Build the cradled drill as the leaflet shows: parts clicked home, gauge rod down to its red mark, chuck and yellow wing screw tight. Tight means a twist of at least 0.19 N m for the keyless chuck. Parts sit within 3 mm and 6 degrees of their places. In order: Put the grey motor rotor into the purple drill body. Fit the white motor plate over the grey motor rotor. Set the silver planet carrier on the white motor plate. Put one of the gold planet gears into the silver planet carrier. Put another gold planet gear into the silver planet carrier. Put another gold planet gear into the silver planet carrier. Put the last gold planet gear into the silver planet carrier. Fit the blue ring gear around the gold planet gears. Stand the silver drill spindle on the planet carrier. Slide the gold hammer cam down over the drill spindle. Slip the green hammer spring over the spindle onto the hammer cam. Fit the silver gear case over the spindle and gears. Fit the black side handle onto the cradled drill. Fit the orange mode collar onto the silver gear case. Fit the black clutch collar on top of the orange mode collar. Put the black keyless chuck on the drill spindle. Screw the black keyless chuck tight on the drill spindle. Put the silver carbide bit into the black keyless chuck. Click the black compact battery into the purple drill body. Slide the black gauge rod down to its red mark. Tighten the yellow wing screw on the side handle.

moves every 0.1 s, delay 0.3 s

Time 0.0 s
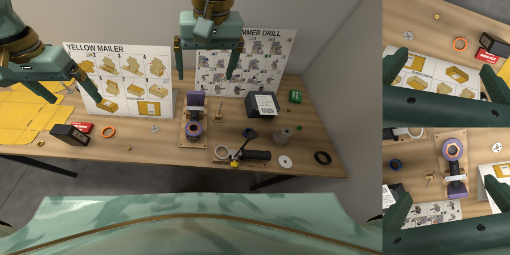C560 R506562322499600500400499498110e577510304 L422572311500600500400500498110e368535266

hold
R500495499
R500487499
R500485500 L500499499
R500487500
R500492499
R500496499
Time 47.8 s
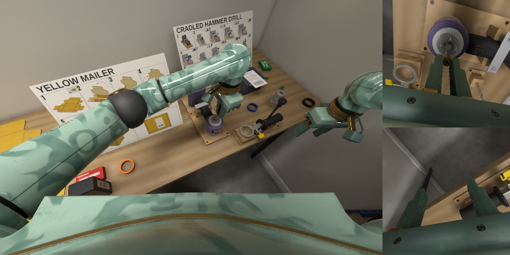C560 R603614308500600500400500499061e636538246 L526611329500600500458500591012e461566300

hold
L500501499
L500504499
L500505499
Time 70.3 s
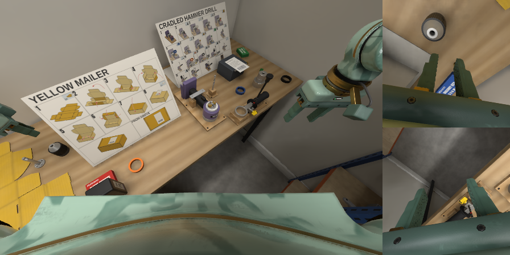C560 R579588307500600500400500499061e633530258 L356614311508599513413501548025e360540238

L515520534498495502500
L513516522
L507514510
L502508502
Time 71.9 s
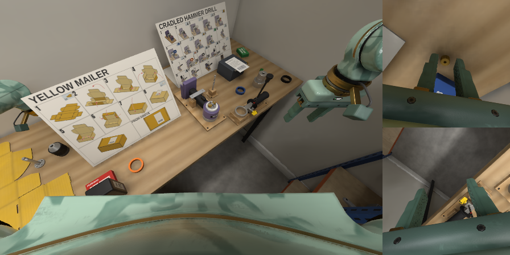C560 R579588307500600500400500499061e633530258 L359638331504599510408500539025e369558259

hold
hold
L500500500
L501499500
L501498500
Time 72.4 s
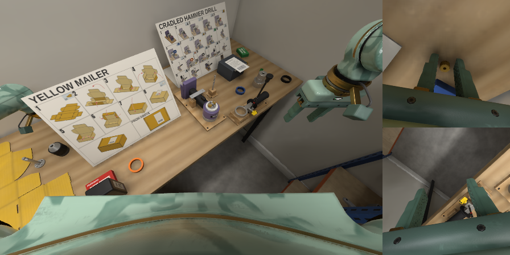C560 R579588307500600500400500499061e633530258 L359640331504599510408500539025e369559260

hold
L500499500
L500500500500500500475
hold
hold
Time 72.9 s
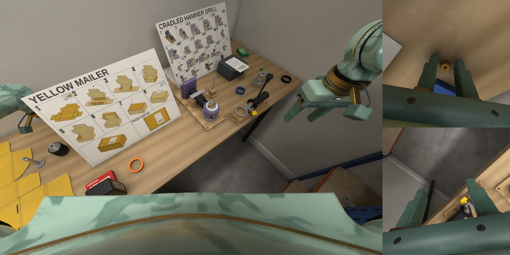C560 R579588307500600500400500499061e633530258 L359639331504599510408500539025e369559260

hold
L500497499
L500489499e497492497
L497480499e495487496
L486481496
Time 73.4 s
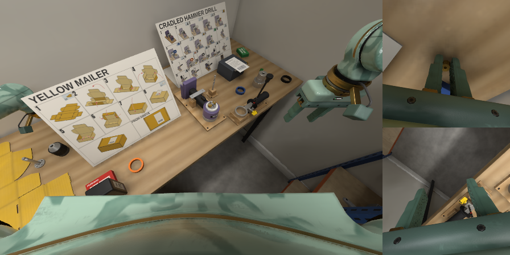C560 R579588307500600500400500499061e633530258 L359639331504599509408500539012e369559260

L477485492
L477485484500501500500
L484482475500502500500
L498476467
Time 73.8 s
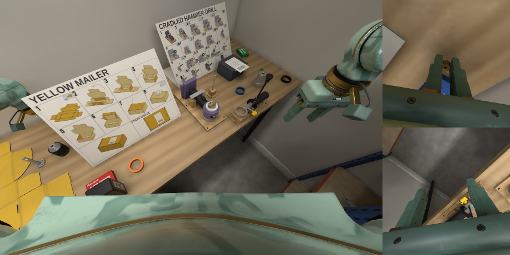C560 R579589307500600500400500499061e633530258 L355633330504599510408500539012e367554258

L510470463500501500500
L517468461
L521468461499502499500
L522468462
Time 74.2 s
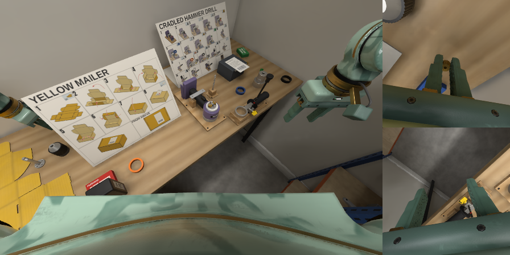C560 R579588307500600500400500499061e633530258 L351624319504599510409499541012e362545243

L522468463499502499500
L522468463
L523468463499502499500e507474463
L528469468
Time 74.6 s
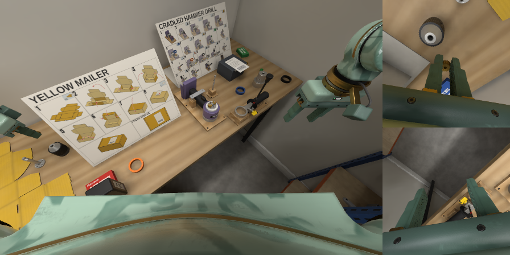C560 R579589307500600500400500499061e633530258 L359610303503599510410499543012e360530227

L533472477
L536478489499495499500
L538484502500488499500
L540490514500484499500
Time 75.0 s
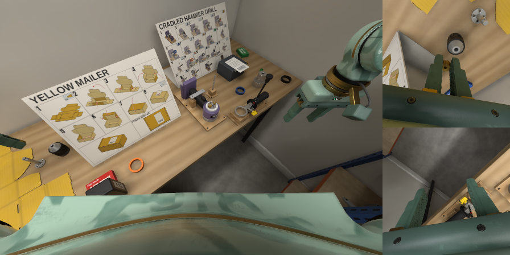C560 R579589308500600500400500499061e633530258 L370597289504599510411499545012e364520213

L542494524500483499500
L543497529499483500500
L542498531500483500500
L542499531500483500500
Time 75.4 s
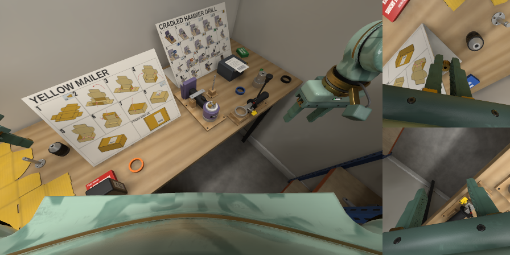C560 R579589308500600500400500499061e633530258 L387590291503599510404500528012e362522221

L543499530500482500500
L543499530500482500500e517546562
L545499528501483500500e523530560
L547500522501484500500
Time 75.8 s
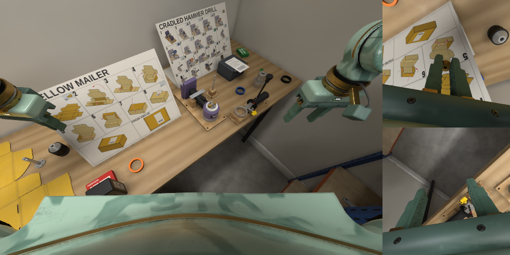C560 R579589308500600500400500499061e633530258 L405590304500600510400500503012e362545246

L549503515500485500500
L550505508500491500500
L551506501
L551508494e530509533
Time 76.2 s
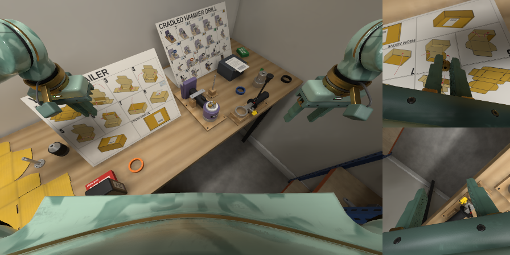C560 R579588307500600500400500499061e633530258 L425589315497599510402500478012e373554270

L550509489500501499500e532510530
L550510486500502499500e534508528
L550510486e537506528
L550510486500501500500e540506526
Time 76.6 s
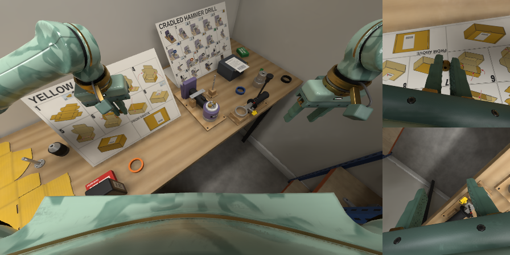C560 R579588307500600500400500499061e633530258 L445592316497599510404499473012e383556282

L550510486500501500500
L550510486500501499500e543497523
L549510486500502499500e544498520
L546509488e544502514
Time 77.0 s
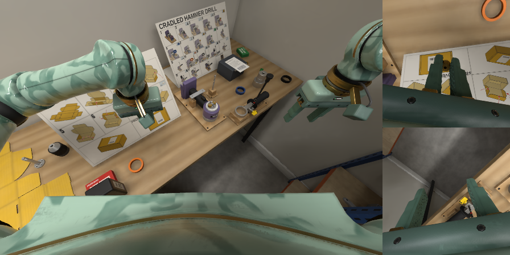C560 R579589307500600500400500499061e633530258 L469598309496599510403499475012e404559297

L542508489e541505509
L530506491e530505505
L518503494e518504502
L508501498
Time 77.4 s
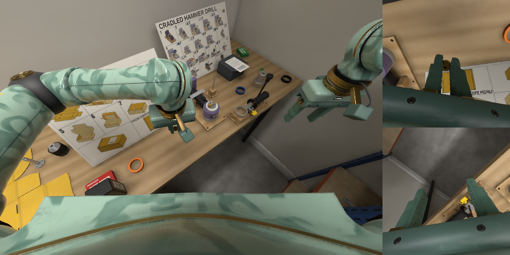C560 R579588307500600500400500499061e633530258 L490602304497599510403499477012e423558304

hold
hold
L500499500500501500500
hold
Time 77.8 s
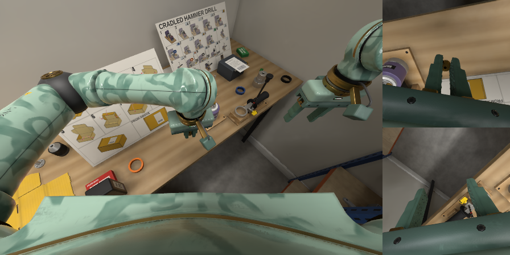C560 R579588307500600500400500499061e633530258 L497603302497599510403500477012e428559305

L499499499500500500500
L499500499
hold
B503495504
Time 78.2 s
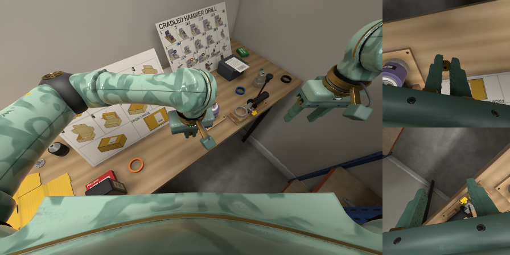C560 R579588307500600500400500499061e633530258 L498603302497599510402500478012e428559305

B507486512
B512476521
B517466529
B521458536
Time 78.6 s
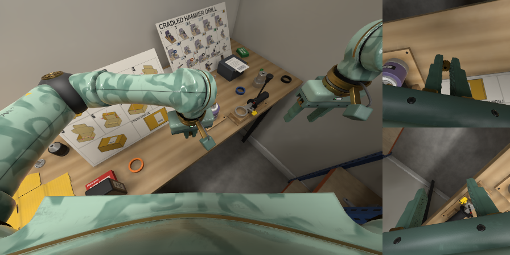C560 R579588308500600500400500499061e633530259 L498603302498599510403500478012e428559305

B525453542
B528449545
B530445548
B530443550
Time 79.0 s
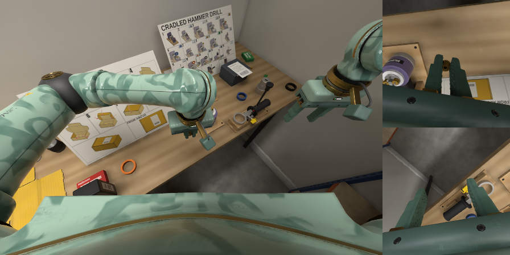C560 R579588307500600500400500499061e635530262 L497603302498599510403500478012e429559305

B530444549
B528447546
B526451543
B523457538
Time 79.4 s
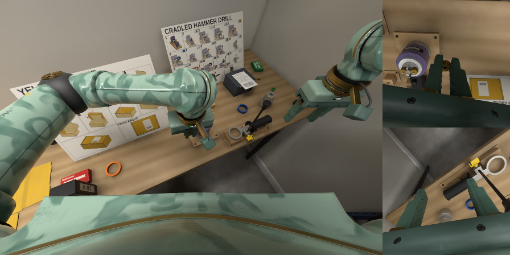C560 R579588307500600500400500499061e633530258 L497603302498599510403500478012e428559305

B519464531
B514473523
B508483515
B503492507
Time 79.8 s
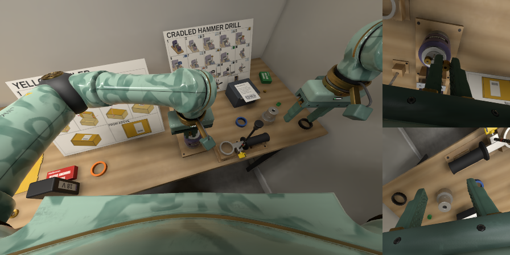C560 R579589307500600500400500499061e632530258 L497603302497599510403500478012e427559305

hold
L499499499
hold
hold
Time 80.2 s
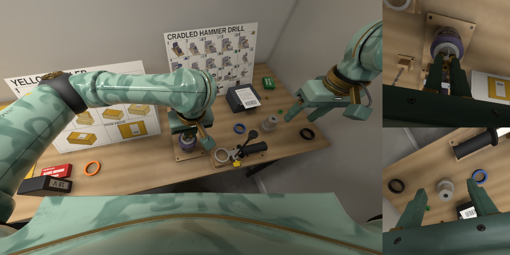C560 R579589307500600500400500499061e633530258 L497603302497599510403500478012e428559305

hold
hold
L498508500
L498516501
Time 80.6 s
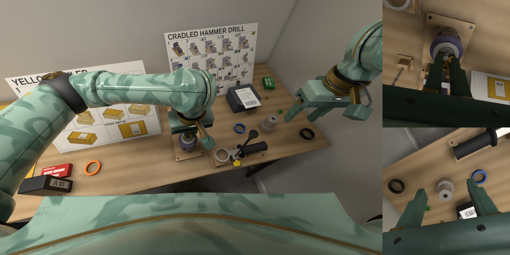C560 R579588307500600500400500499061e633530258 L497603302497599510403500478012e428559305

L498517501
L499512500
L500506499
L500502500
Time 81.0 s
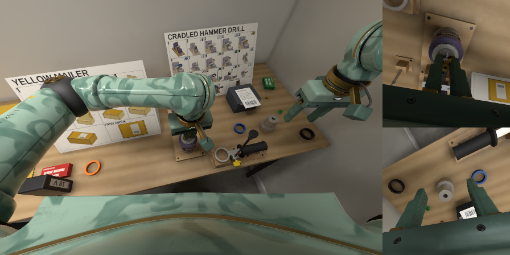C560 R579588307500600500400500499061e633530258 L497608303497599510403500478012e427564303

hold
hold
hold
L499502500
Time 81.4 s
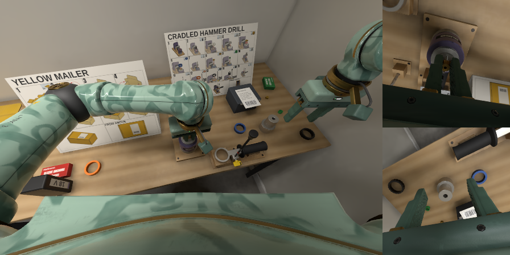C560 R579588307500600500400500499061e633530258 L497610303497599510403500478012e427565303

L498504501
L498505501500500499500
L499505500
L500505500e500508497
L500505500e501508497
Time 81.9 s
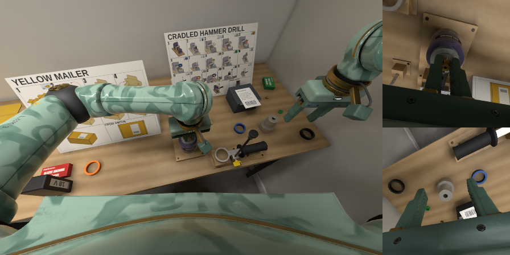C560 R579588307500600500400500499061e633530258 L496612303498599510403500478012e426567302

L500505500e500506497
L500505500
L500506499
L500505499500500500510
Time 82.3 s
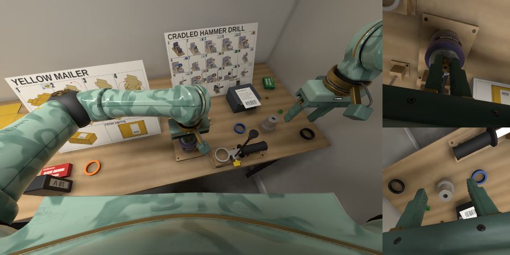C560 R579588307500600500400500499061e633530258 L496614303498599510403500478012e426569301

L500503500500500500508
hold
hold
hold
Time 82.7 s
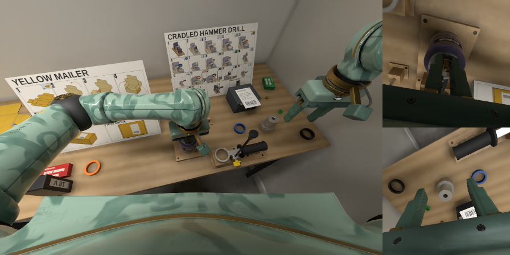C560 R579588307500600500400500499061e633530258 L496616303498599510403500478021e426571300

hold
R502505508501499500464 L499488499
R505511519502498500500 L498475500
R508518529502497500500 L495462501e497468512
R511522537503497500500 L490455503e493462512
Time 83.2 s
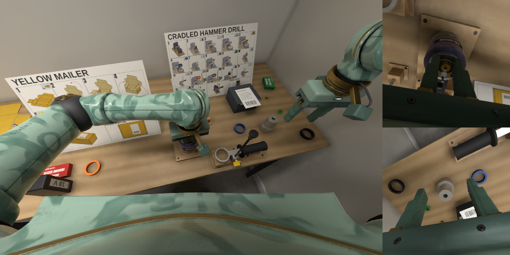C560 R579589309500600501400500498050e633530259 L496615303498599510403501477020e426570301

R512523541504497500500 L481453504500498501500e484453510
R512523542505496500500 L473456505501497501500e475449505
R512523542505496500500 L465461506502496501500e467456497
R512523542505496500500 L460466507503495501500
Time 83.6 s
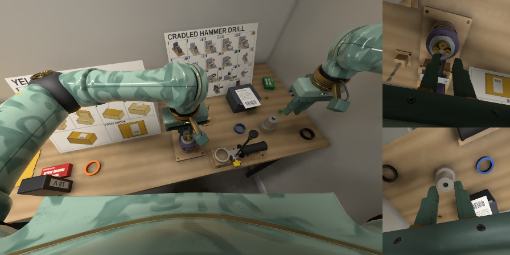C560 R583598324500600504400500494025e630532266 L492597304498599511403501477020e422553305

R511522543505496500500 L456470507503495501500e458466485
R512523543505496500500 L453474507502495502500e457469480
R512523543505496500500 L451478506502495502500e456480475
R512523543505496500500 L450481506503495501500
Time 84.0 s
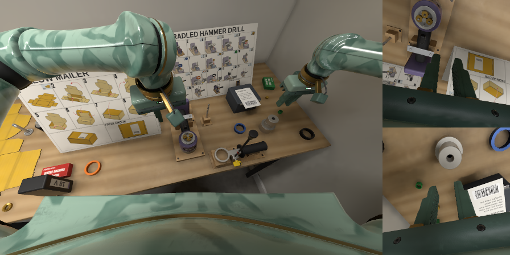C560 R588609342499600509401500488025e625536275 L475581307497599515405501470020e406536302

R512524542505496501500 L448485505503494502500
R511525541505497501500 L448487505503494502500
R510525537505497500500 L448489505502495502500
R509523531505497500500 L447490505503495502500e466506460
